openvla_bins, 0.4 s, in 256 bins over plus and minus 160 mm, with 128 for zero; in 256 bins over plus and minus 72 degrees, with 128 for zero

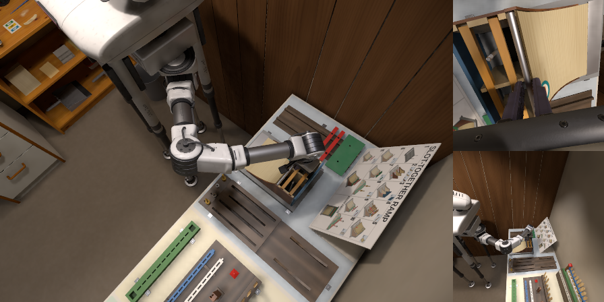R 249 51 1035, 0 30 96, -75 -63 20, 15. Base. Camera 1106, -9 -40 -91

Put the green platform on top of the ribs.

180 102 120 125 130 127 127 128 128 128
